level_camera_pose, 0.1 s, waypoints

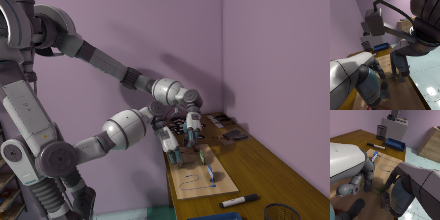R 19 514 909, 27 95 13, 13 10 -99, 1, tips 23 43 134, 27 74 136, 9 55 84. L 63 474 959, -27 94 -21, -21 16 96, 2, tips 24 -42 133, 27 -75 135, 9 -54 92. Base. Camera 535, -2 28 96, 100 8 0
R505629477527595513513510401001t500500500i500500500m500500500 L516619490473594479479516596002t500500500i500500500m500500500 B500500500

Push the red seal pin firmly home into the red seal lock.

R501624489527595513512510401003t500499500i500501500m499499508 L517615505469594484477509597002t501500500
